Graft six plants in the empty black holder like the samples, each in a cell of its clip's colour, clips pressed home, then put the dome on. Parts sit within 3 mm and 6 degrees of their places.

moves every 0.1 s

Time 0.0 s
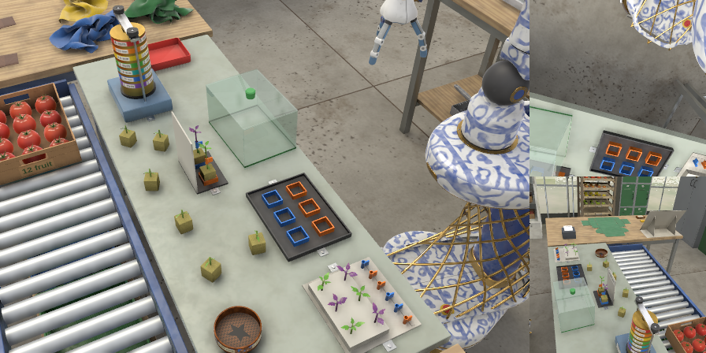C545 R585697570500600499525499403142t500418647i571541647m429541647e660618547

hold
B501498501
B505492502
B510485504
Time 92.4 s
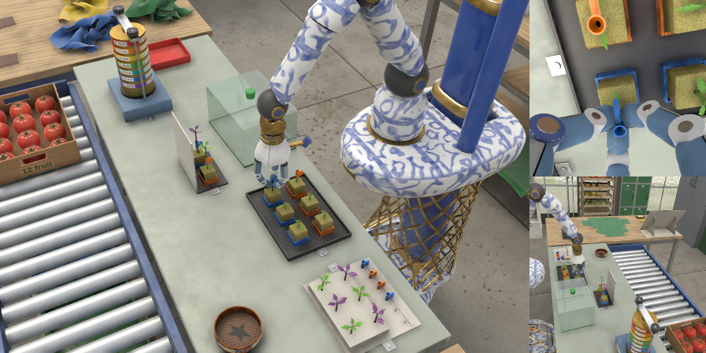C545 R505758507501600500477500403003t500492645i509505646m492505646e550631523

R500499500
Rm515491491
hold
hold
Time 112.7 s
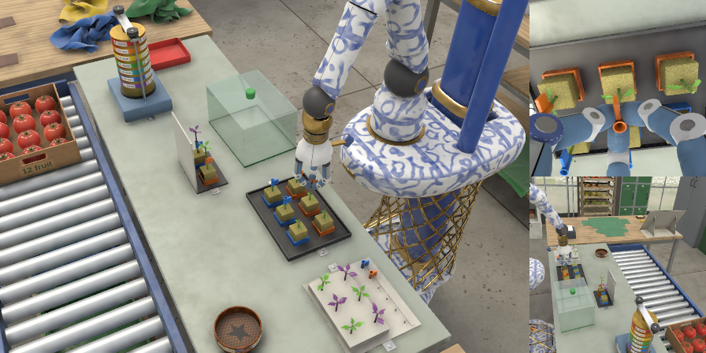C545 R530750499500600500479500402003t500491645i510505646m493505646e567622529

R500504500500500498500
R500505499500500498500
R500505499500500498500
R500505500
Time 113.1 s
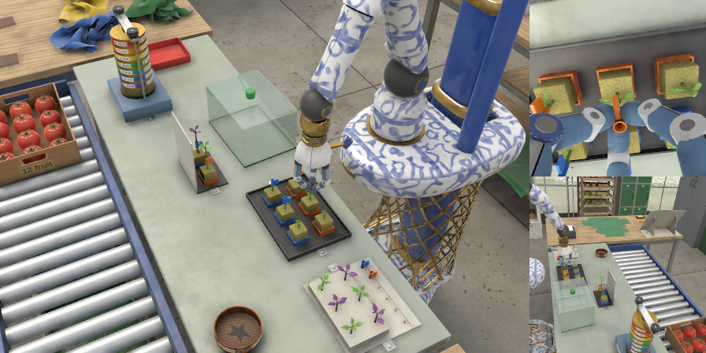C545 R530752499502600500479500402003t500491645i511505646m493505646e565623528

R500506501t501510495i482491489m514494491
R500506500
R500506500
R500506500
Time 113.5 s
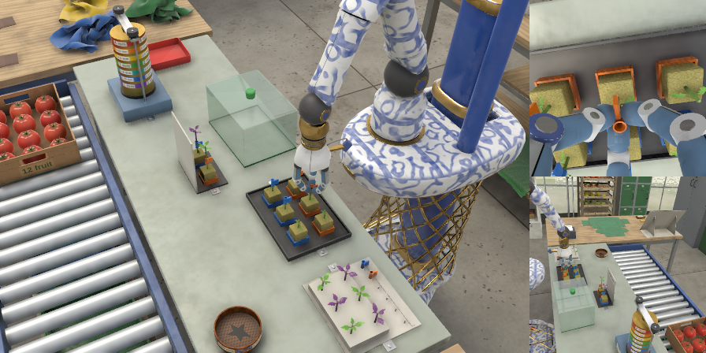C545 R530754499503600500479500402003t500490645i510505646m493505646e563624526

R500505500
R500506500
R500507500
R500508500t501510495i481492489m512496494
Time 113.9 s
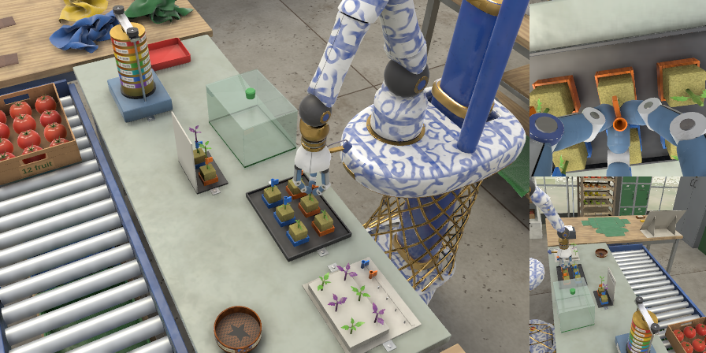C545 R530756499503600500479500402003t500490645i511504646m495504644e562625526

R500508500t501510494m510496495
R500500500t500511494i482492490m512492493
hold
hold
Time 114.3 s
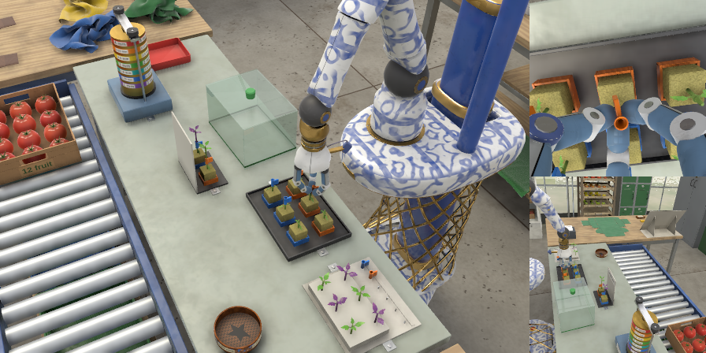C545 R530756499503600500479500402002t500490645i512505647m495503644e562625526

hold
hold
hold
R500498500
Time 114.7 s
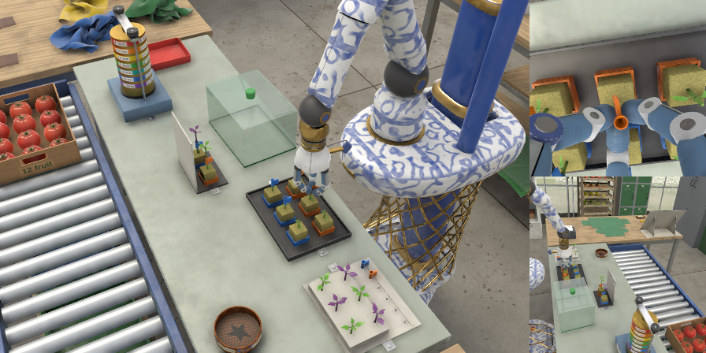C545 R530756499503600500479500402002t500490645i512505647m495503644e562625526

R500496500500500499500
R498496500502501494500i482491489m513494491
R497498500503501488500t500509496i485492491m511495493
R496499500503501485500
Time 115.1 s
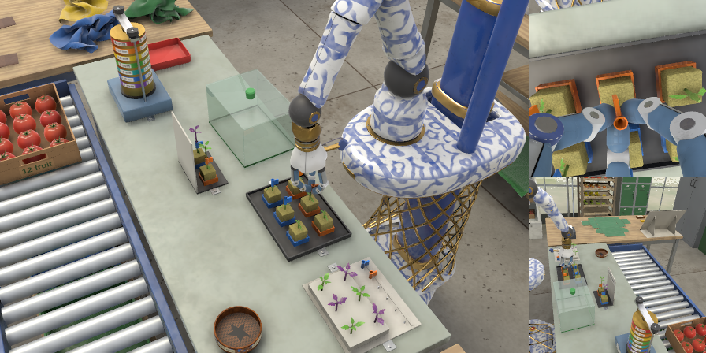C545 R529754499514599502479505402003t500490646i512504647m495503644e559626526

R496500500503501485500t500509495i484493491
R497500500503502485500
R496500500503502486500
R498500500502501491500
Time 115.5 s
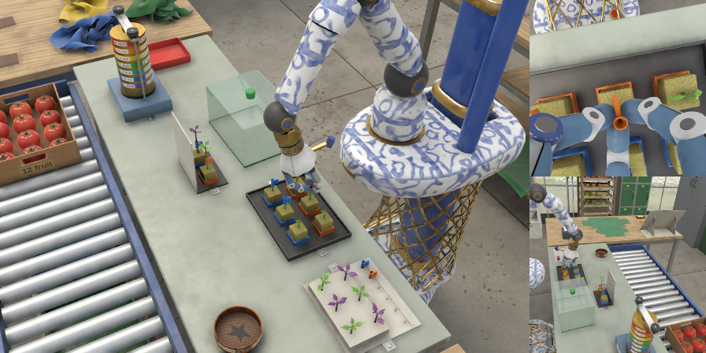C545 R528754499534594506478514403003t500490646i512504647m495503644e549631524

hold
hold
R500500500500500500500
hold
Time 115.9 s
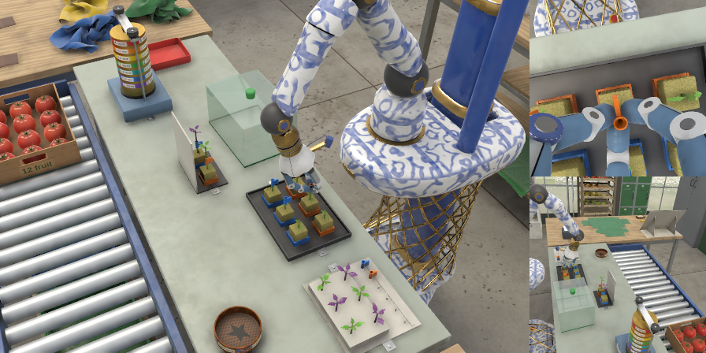C545 R529754499535593506479514403003t500490646i512504647m495503644e548632523

R500500500498500503500
R500500500496501506500
R501500501495501507500
R500500500495501506500
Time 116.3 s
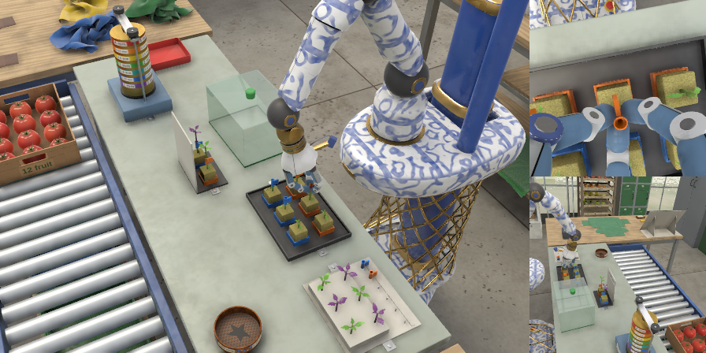C545 R528754499528596501477507403003t500490646i512504647m495503644e550630525

R500500500496500504500
Ri485493491m512496493
R500500500500500500500
hold
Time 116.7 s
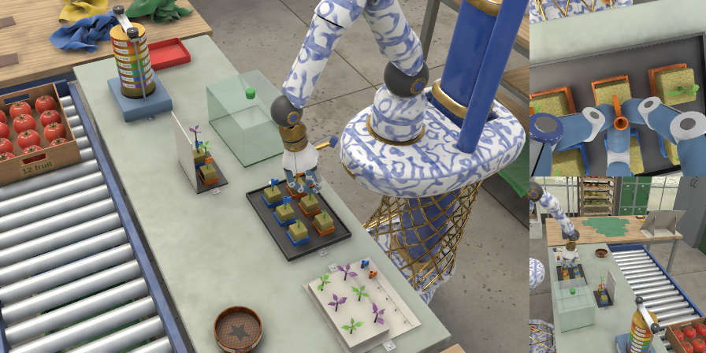C545 R528754499526597498477505403003t500490646i512505647m496504644e552629527

hold
R500501501
R500503500
R500503500
R500502500
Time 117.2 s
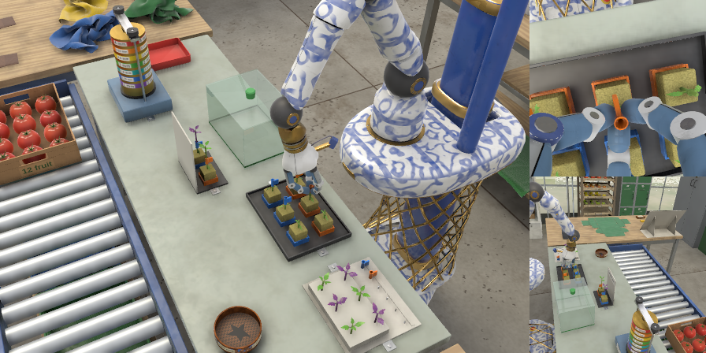C545 R528755499526597499477505403003t500490646i512505647m496504644e551629526

R500502500
R500503500
R500503500
R500502500
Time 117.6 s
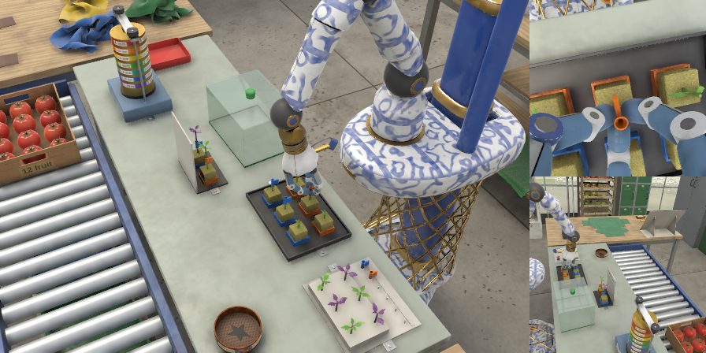C545 R528756499526597499477505403003t500490646i512505647m496504644e550630526

R500502500
R500502500
R500502500
hold
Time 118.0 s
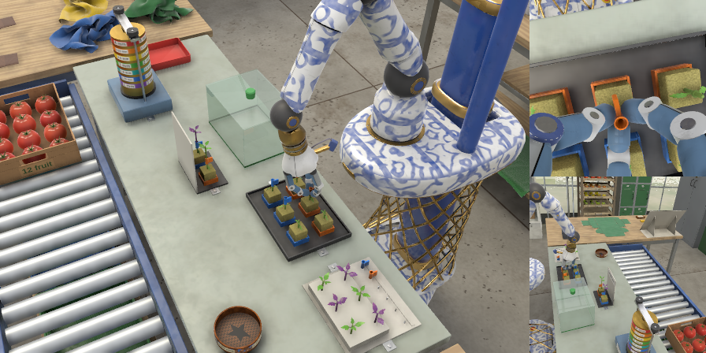C545 R528757499526597499477505403003t500490646i512505647m496504644e550630525

hold
hold
Rt500504498i492496496m506497497
Rt500499500i499500500m501500500
Ri501500500m499500500
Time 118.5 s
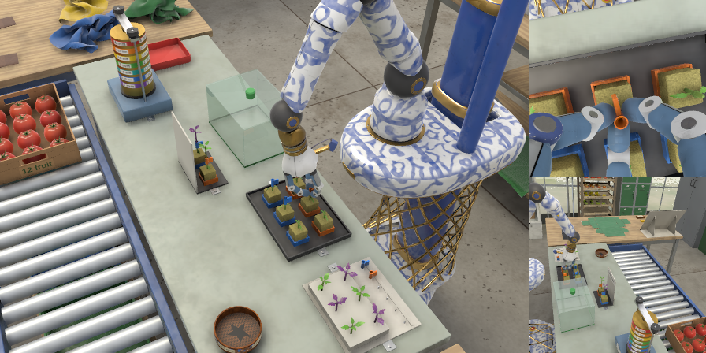C545 R528757499526597499477505403005t500489646i514505647m495504645e549630525

Rt500499500i501501500m499501500
Rt500498499i501501499m498501499
Rt500497500i502502500m498502500
Rt500497500i503502500m497502500
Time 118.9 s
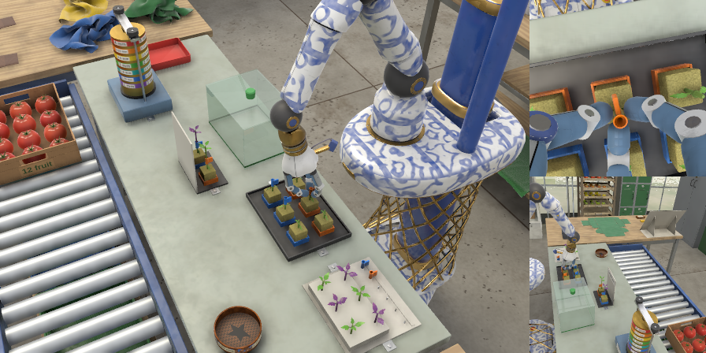C545 R528757498526597499477505403010t500486646i515506647m493505644e549630525

Ri501501500m496503501
Rt500498500i500501499m495502501
Rt500499501i499501500m495502502
R501499500500498503500t500499501i499501500
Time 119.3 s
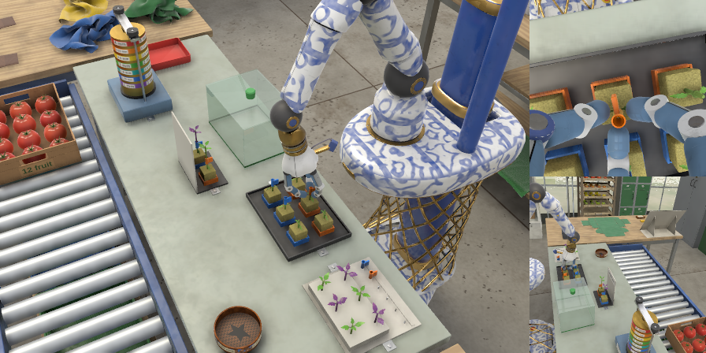C545 R528757499526597499477505403016t500484646i516508647m488508646e549630525

R502498500500495507500i499501500m497501501
R503497500499492511500t500499500
R504496500499491512500
R504496500499491512500
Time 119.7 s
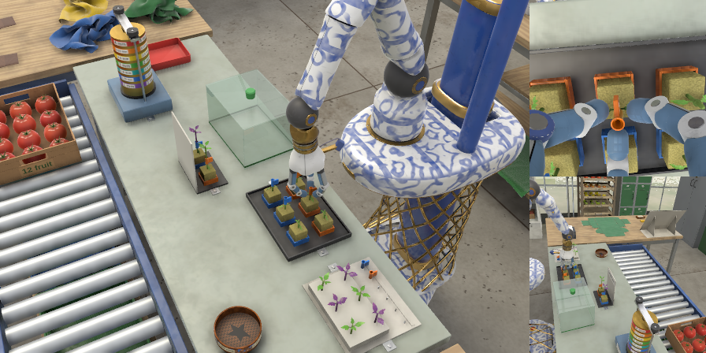C545 R529756499510599500488501401018t500483647i515508647m486508646e556627526

R503497500499492512500
R502498501500494509500
hold
R500499500500499501500
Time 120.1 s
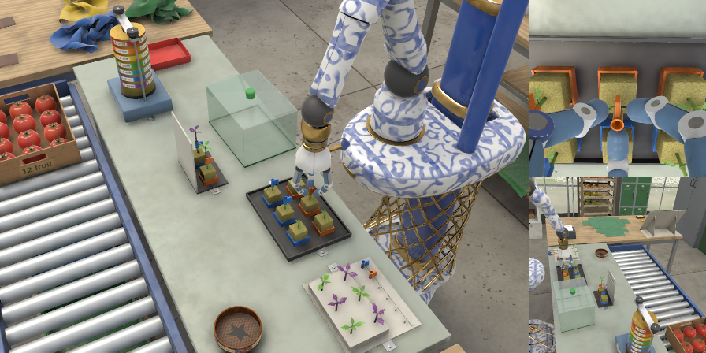C545 R530756499500600500495500400018t500483647i515508647m486508646e562624526

hold
hold
Rt500505500i495498500m504498500
hold
R500501501t500505500i495498500m504498500
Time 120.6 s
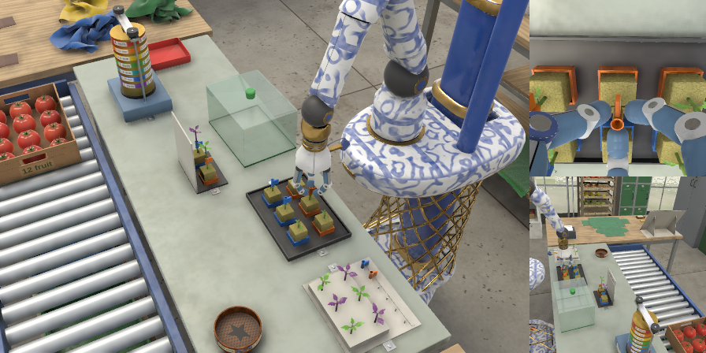C545 R530756499500600500495500400012t500486647i512507647m488507647e562624526

Rt500505500i495497500m504497500
R500500500t500505500i495497500m504497500
Rt500501499i498499499m501499499
Rt500505497i492495495m507496496
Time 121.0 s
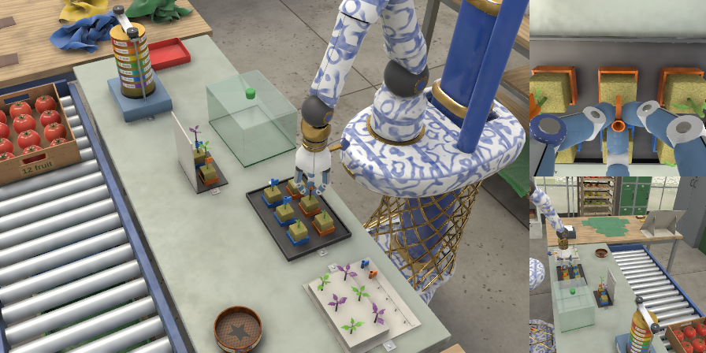C545 R530756499500600500495500400006t500489647i510506648m490506647e562624526

Rt500510494i487492490m513493491
Rt500513492i484490488m516491489
Rt500513493i485490490
Rm515492491
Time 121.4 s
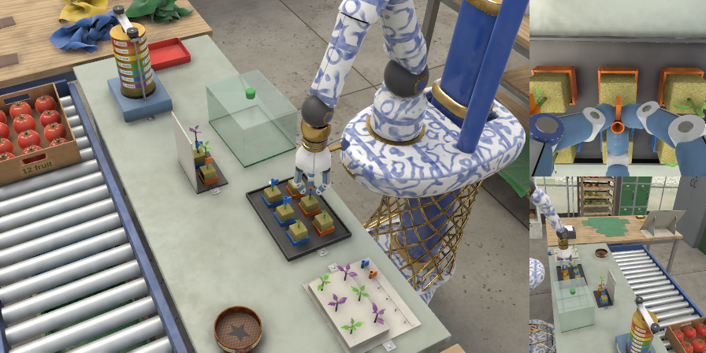C545 R530756499500600500495500400004t500490646i508505646m491505646e562624526

Rt500512494
Ri485490490
hold
hold
R500501500
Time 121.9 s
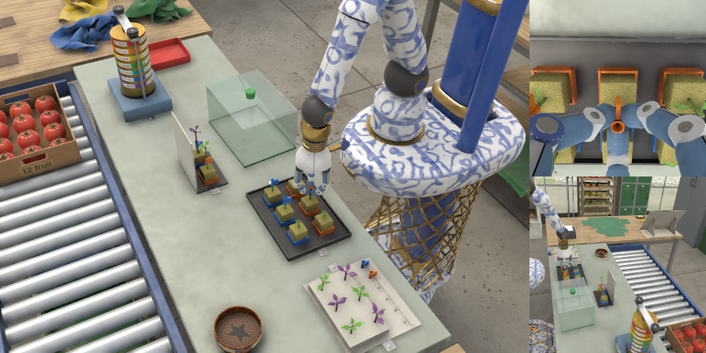C545 R530756499500600500495500400004t500490646i508505646m491505646e562624526

R500503500
R500505500
R500506501
R500506501
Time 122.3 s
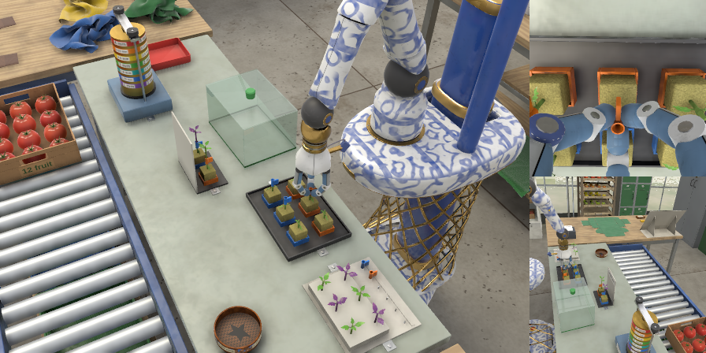C545 R529757499500600500495500400003t500490646i508505646m492505646e561625525

R500507500
R500508500
hold
R500499500m513493493
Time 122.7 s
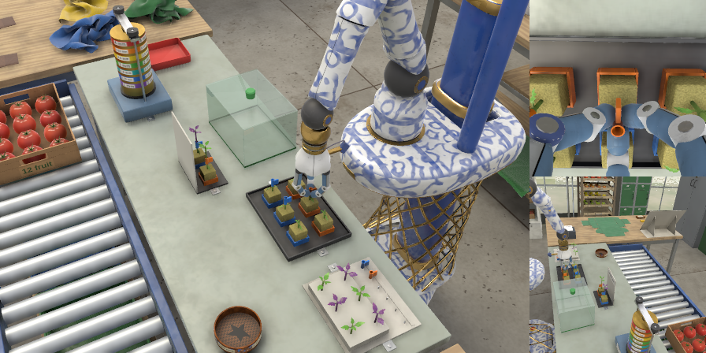C545 R529758499500600500495500400003t500490646i508505646m492505645e560625525

Rm514492492
hold
hold
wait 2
R501498501t500506497i492495496m507496496
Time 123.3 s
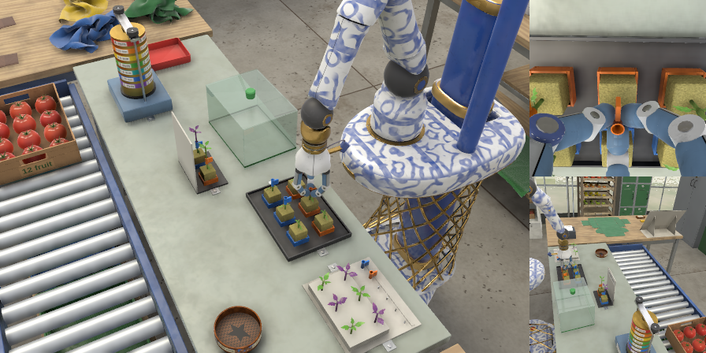C545 R529757499500600500495500400003t500490646i509505646m492505645e561625525

R501496501t500501500i499500500m501500500
R500496501t500499500i501500500m499500500
Rt500499500i501501500m499501500
Rt500498499i501501499m498501499
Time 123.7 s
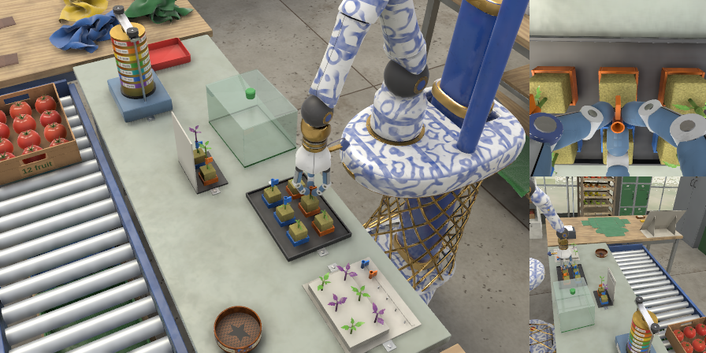C545 R529756499500600500495500400008t500488647i511506647m490506646e562624526

Rt500498499i502501499
Rt500497499i502501499m497502500
Rt500498500m498501500
Rt500498500i502501500
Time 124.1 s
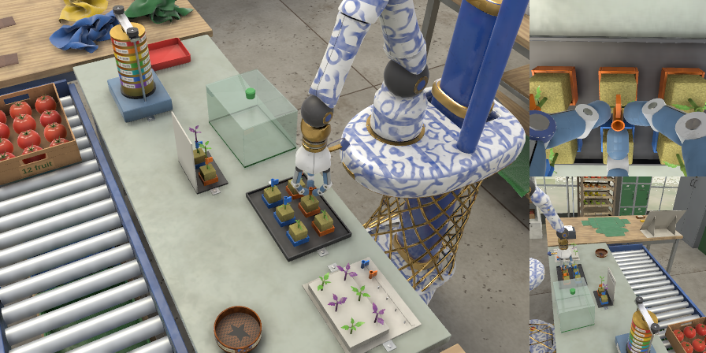C545 R529756499500600500495500400013t500485646i512508646m488507645e562624526

R500496499m499500501
R502481496m499501501
R506466491500501500500m499501501
R513463480500502500500
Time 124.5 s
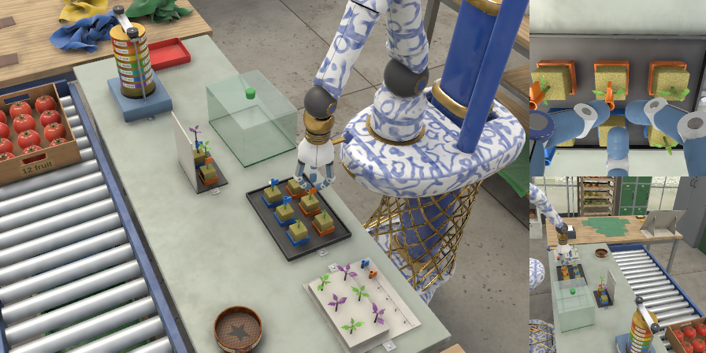C545 R531746496500600500494500400015t500484646i514508646m487508646e568622529

R519468468500503500500
R524477460500503500500i500500501
R526484457500503500500
R527492455500503499500
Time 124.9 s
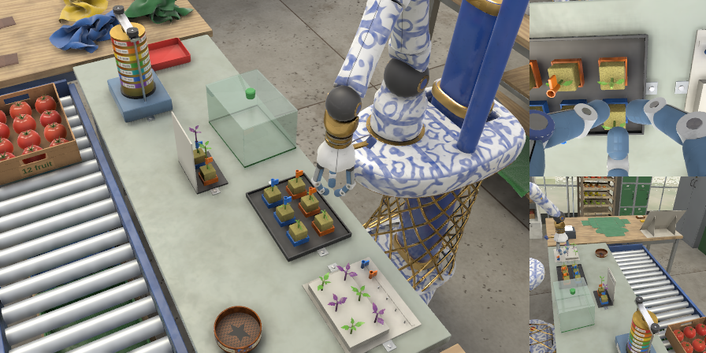C545 R541737480499600500490500401015t500484646i514508647m487508646e575620529

R528498455499503499500
R528505455499503499500
R528510456499503500500
R526518457499502500500
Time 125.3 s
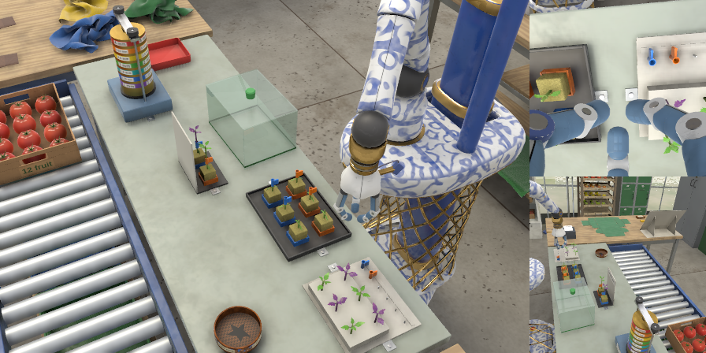C545 R553740461499600501485500401015t500484646i514508647m487508646e573623519

R525524460499502500500
R522532465499503499500
R518538471499503499500
R512538480499503500500
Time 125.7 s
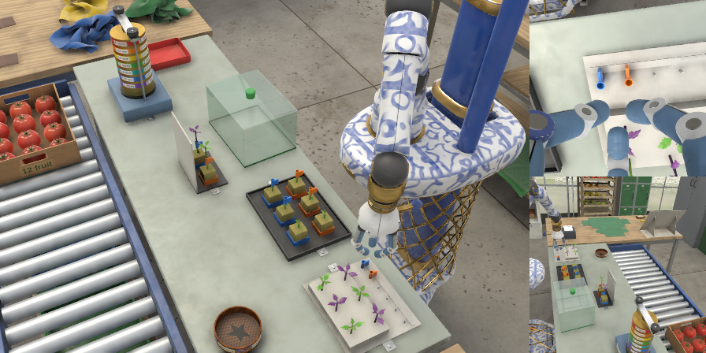C545 R561754446500600501481501402015t500484646i514508647m487508646e571632503

R506534489
R502520497499501500500
R500507500
hold
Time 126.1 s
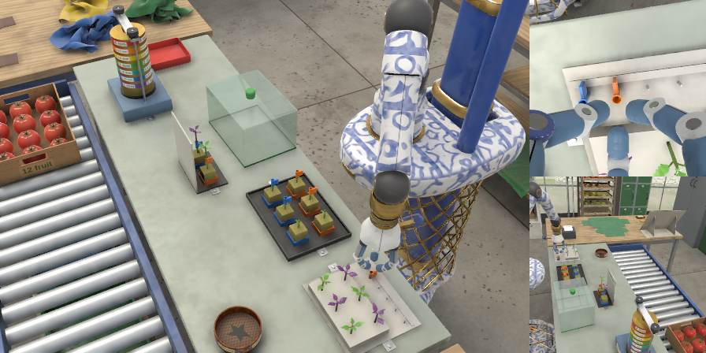C545 R562761444500600500480500402015t500484646i514508647m487508646e570637496

hold
hold
R500509501
R500518502
R500521501
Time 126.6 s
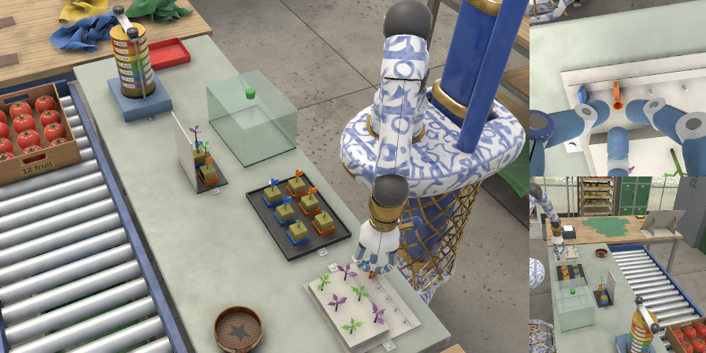C545 R562765445500600500480500402015t500484646i514508647m487508646e569638494

R500518501
R500514500
R500511500
hold
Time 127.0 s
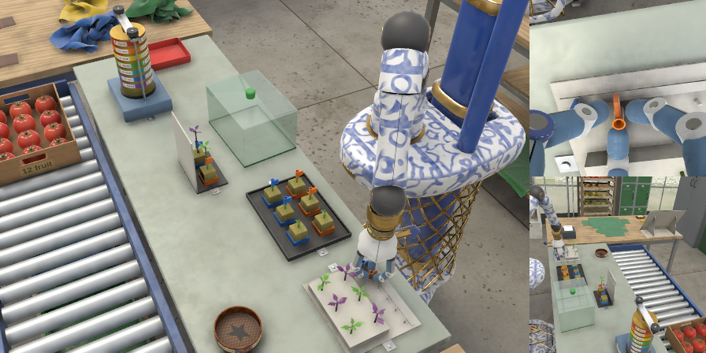C545 R562771445500600500480500402015t500484646i514508647m487508646e568642490

hold
hold
Rt500504501i495497500m503498501
hold
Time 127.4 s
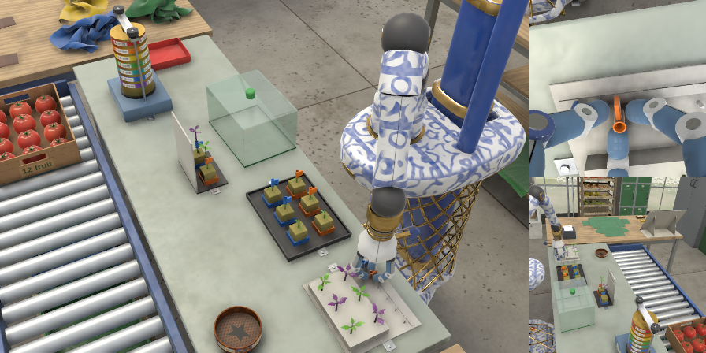C545 R562772445500600500480500402014t500485646i513508647m487508646e568642490

R500500500t500504500i495497499m504497500
Rt500506500i494497500m505497500
Ri499499500m501499500
Rt500502498i496497497m504498497
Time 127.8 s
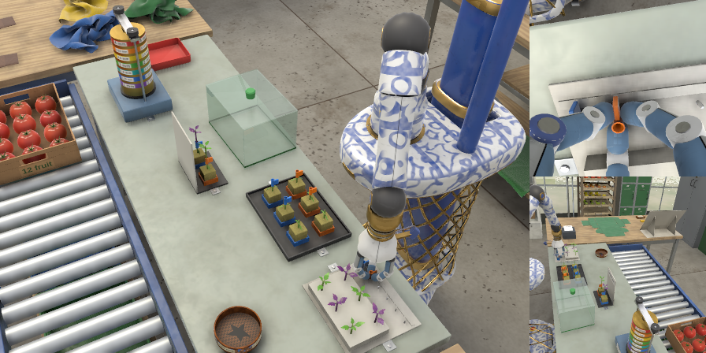C545 R562772445500600500480500402006t500489648i510506648m490506648e568642490

Rt500506495i489493492m511494493
Rt500511493i483490488m517491489
Rt500512493i483490488m517491489
Ri483491489m516492490
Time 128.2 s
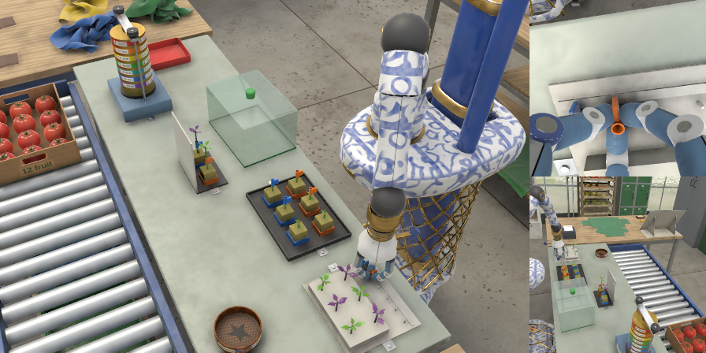C545 R562772445500600500480500402004t500490646i509505646m491505646e568642490

Rt500511494
hold
hold
R500493500
